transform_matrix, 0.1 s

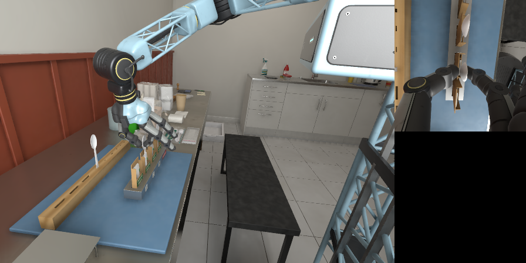R 614 -25 166, 1 -36 -93, -94 -31 12, 2, tips 0 -14 176, 30 110 168, 0 11 179, -30 111 168. Base. Camera 200 513 482, 34 -86 -37, -92 -39 7
matrix: 0.335 -0.942 0.005 0.614 -0.878 -0.314 -0.361 -0.025 0.341 0.116 -0.933 0.166; gripper: 0.002; thumb: 0.000 -0.014 0.176; index: 0.030 0.110 0.168; middle: 0.000 0.011 0.179; ring: -0.030 0.111 0.168
base: 0.000 0.000 0.000

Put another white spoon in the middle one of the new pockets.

matrix: 0.335 -0.942 0.005 0.613 -0.878 -0.314 -0.361 -0.024 0.341 0.116 -0.933 0.167; gripper: 0.008; thumb: 0.000 -0.018 0.176; middle: 0.000 0.014 0.179; ring: -0.030 0.111 0.167
